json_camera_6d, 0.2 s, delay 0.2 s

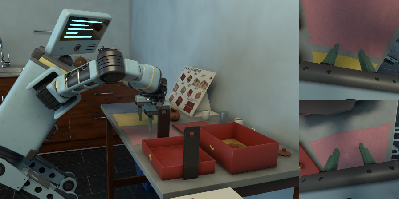R 34 137 1315, 0 97 23, -96 6 -28, 52. L -17 98 1489, -1 97 22, -95 6 -30, 52. Base. Camera 479, 1 -98 -22
{"right": {"position": [0.034, 0.137, 1.315], "rotation": [0.289, 0.218, -0.932, -0.957, 0.062, -0.283], "gripper": 0.052}, "left": {"position": [-0.017, 0.098, 1.489], "rotation": [0.302, 0.215, -0.929, -0.953, 0.057, -0.296], "gripper": 0.052}, "base": [0.000, 0.000, 0.000]}

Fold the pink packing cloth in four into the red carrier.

{"right": {"position": [0.036, 0.141, 1.316], "rotation": [0.281, 0.218, -0.935, -0.960, 0.060, -0.274], "gripper": 0.052}, "left": {"position": [-0.017, 0.102, 1.491], "rotation": [0.290, 0.216, -0.932, -0.957, 0.055, -0.285], "gripper": 0.052}, "base": [0.000, 0.000, 0.000]}
